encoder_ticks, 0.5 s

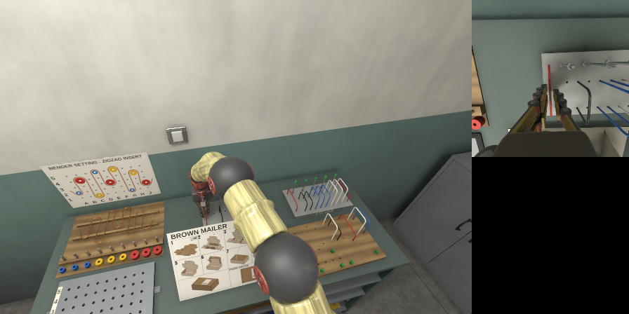R joints -12 50 25 62 0 43 13, 733 154 939, 0 0 -100, 0 -100 0, 13. Torso joints 399. Base. Camera 63 173 1897, 72 -19 -67, -25 -97 0
1908,2614,2334,2749,2049,2539,2191,13,399,0,0,2048

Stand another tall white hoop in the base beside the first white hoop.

1909,2560,2325,2775,2048,2576,2190,17,399,0,0,2048
